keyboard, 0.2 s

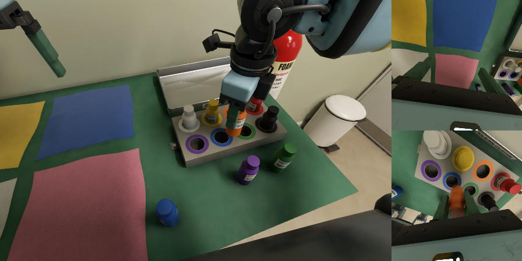R 88 276 255, -1 100 -1, 52 1 86, 35. L -303 168 258, 0 100 0, 98 0 21, 110. Base. Head -12 52. Camera 389, 0 79 62, 100 0 0

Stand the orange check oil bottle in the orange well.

R> d16 w26 e7 x11
